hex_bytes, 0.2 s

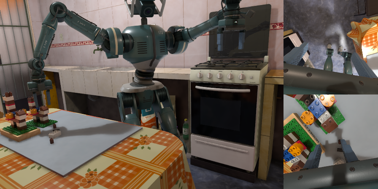R -541 271 1069, -1 100 0, 82 1 58, 49. L 402 37 972, 0 100 0, -93 0 -37, 110. Base. Camera 411, -1 23 97, 100 6 0

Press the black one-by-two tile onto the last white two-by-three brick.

64887F92B80080C9938D7800800800800800800000800800800
